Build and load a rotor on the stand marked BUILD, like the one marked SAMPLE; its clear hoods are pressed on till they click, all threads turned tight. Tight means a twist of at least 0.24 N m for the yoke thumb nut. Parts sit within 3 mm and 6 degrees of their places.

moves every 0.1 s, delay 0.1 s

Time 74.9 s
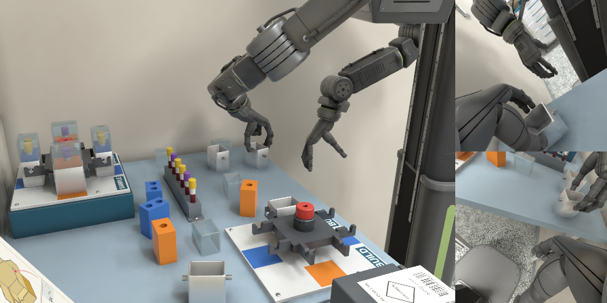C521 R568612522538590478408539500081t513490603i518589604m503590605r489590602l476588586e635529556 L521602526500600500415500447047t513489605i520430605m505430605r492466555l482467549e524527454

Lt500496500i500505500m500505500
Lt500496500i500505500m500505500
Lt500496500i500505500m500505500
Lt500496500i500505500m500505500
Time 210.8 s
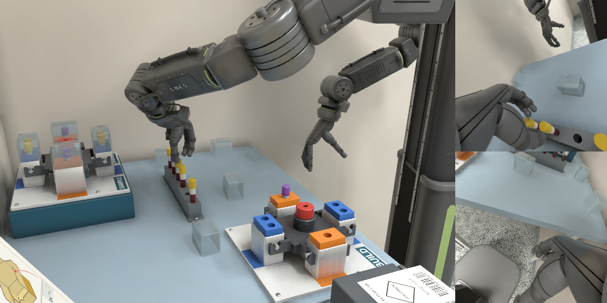C521 R568612522538590478408539500081t513490603i518589604m503590605r489590602l476588586e635529556 L474588474500600500459500409032t513483604i520439605m505438605r492466555l482467550e519518415

L501505500t500498500i500502500m500502500
L502511500t500496500i500501500m500501500
L502515500t501491499i500503500m500504500r500500498l500500499
L501515500t500498500i501500500m500501500r499500500l500501500
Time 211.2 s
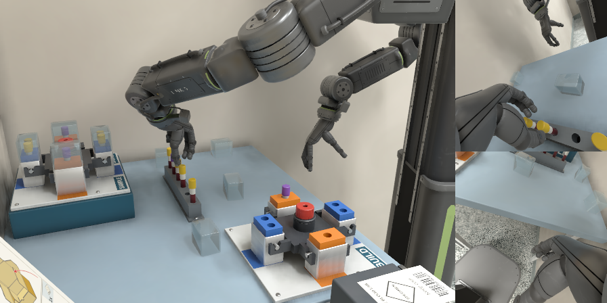C521 R568612522538590478408539500081t513490603i518589604m503590605r489590602l476588586e635529556 L475591474500600500459500409026t513479604i520440605m505440605r492466555l482467550e519520417

L501512500t500502500r500500501
L501508500r500500501l500500501
L501505500
Li499501500
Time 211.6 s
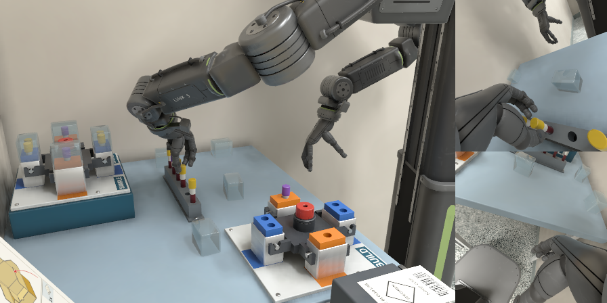C521 R568612522538590478408539500081t513490603i518589604m503590605r489590602l476588586e635529556 L475594474500600500459500409028t513481604i520440605m505441605r492466555l482467550e520521419

hold
hold
L501499500t500498500i500501500m500502500
Lt500495500i500504500m500505500
hold
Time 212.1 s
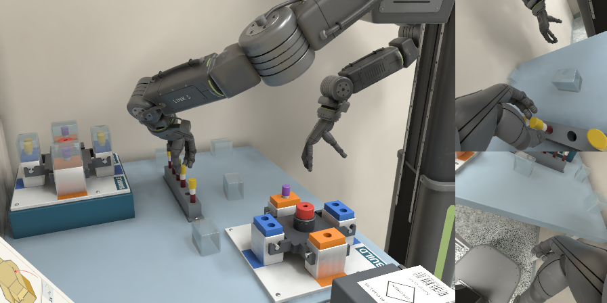C521 R568612522538590478408539500081t513490603i518589604m503590605r489590602l476588586e635529556 L475595474500600500459500409024t513479604i520442605m505443605r492466555l482467550e520521419

Lt500496500i500504500m500505500
Lt500497500i500504500m500505500
Lt500497500i500504500m500505500
Lt500496500i500504500m500505500
